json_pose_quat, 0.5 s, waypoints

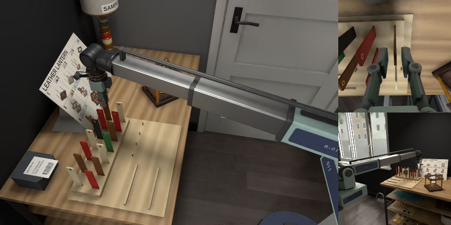R 1009 -238 159, 0 0 -100, 1 -100 0, 22. Base. Camera 604 458 917, 12 -66 -74, -98 -19 1
{"arm": {"position": [1.009, -0.238, 0.159], "rotation": [0.001, -1.000, -0.006, 0.000], "gripper": 0.022}, "base": [0.000, 0.000, 0.000]}

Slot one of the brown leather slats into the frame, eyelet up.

{"arm": {"gripper": 0.000}}
